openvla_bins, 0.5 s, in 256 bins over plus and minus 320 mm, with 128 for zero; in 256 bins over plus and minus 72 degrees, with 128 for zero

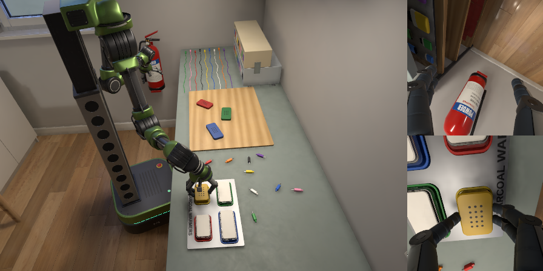R -7 236 1112, 3 74 67, -100 5 -1, 50, tips 0 -32 144, 12 35 146, -12 35 146. L -376 -427 1932, 23 35 91, -87 49 3, 126, tips 0 75 145, 12 -74 147, -12 -74 147. Base. Camera 1813, -6 -74 -67

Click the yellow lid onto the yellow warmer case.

128 132 132 128 128 128 72 128 128 128 128 128 128 128 128 128 128 128 128 128 128 128 255 128 128 128 128 128 128 128 128 128 128 128 128
